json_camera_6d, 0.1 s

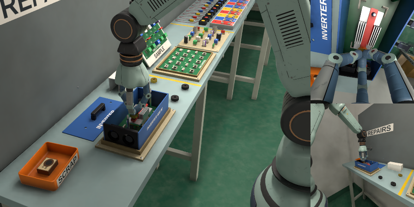R -62 16 938, 0 84 54, 79 33 -51, 0, tips 0 -8 145, 7 4 145, -7 4 145. Base. Camera 613, 0 -84 -54
{"arm": {"position": [-0.062, 0.016, 0.938], "rotation": [0.611, -0.432, 0.664, 0.792, 0.330, -0.514], "gripper": 0.000, "thumb": [0.000, -0.008, 0.145], "index": [0.007, 0.004, 0.145], "middle": [-0.007, 0.004, 0.145]}, "base": [0.000, 0.000, 0.000]}

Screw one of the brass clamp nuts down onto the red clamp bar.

{"arm": {"position": [-0.062, 0.023, 0.943], "rotation": [0.761, -0.354, 0.545, 0.649, 0.412, -0.639], "gripper": 0.000, "thumb": [0.000, 0.000, 0.141], "index": [-0.002, -0.001, 0.139], "middle": [0.003, -0.002, 0.139]}, "base": [0.000, 0.000, 0.000]}
